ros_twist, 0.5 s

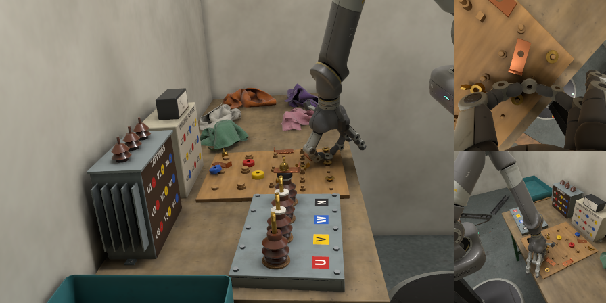R 443 -94 29, 2 -24 -97, -82 -56 12, 24, tips 0 -26 158, 30 111 168, 0 21 160, -30 111 168. Camera 546 1253 573, 14 -93 -35, -99 -11 -10

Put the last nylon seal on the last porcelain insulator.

twist: {linear: {x: 0.027, y: 0.096, z: 0.168}, angular: {x: 0.04, y: 0.01, z: 0.04}}
gripper: {position: 0.009}
thumb: {thumb_x: 0.000, thumb_y: 0.000, thumb_z: 0.000}
index: {index_x: 0.000, index_y: -0.021, index_z: 0.011}
middle: {middle_x: 0.000, middle_y: -0.002, middle_z: -0.001}
ring: {ring_x: 0.000, ring_y: -0.016, ring_z: 0.009}
